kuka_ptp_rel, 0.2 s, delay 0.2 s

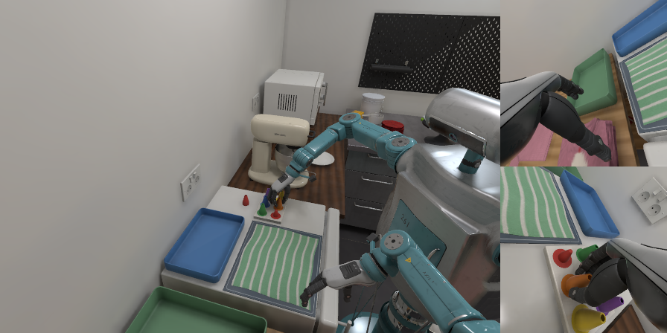R joints 74 87 -88 116 63 -37 26, 447 -387 45, 0 0 -100, 97 26 0, 22, tips 15 26 124, 22 63 126, 4 63 125. L joints 103 42 -101 138 40 -89 100, 446 130 150, 17 0 -99, -99 0 -17, 96, tips 15 12 123, 21 -106 124, 4 -106 125. Torso joints 301. Base. Camera 700 506 776, -12 -85 -51, -99 12 2

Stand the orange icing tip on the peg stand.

R: PTP_REL {A1 0.01, A2 0.04, A3 0.02, A4 0.01, A5 0.07, A6 0.00, A7 -0.07}
R: GRIP(7.3)
R: SET_thumb({thumb_x -0.5, thumb_y -3.0, thumb_z 1.0})
R: SET_index({index_x 0.1, index_y 1.3, index_z 0.5})
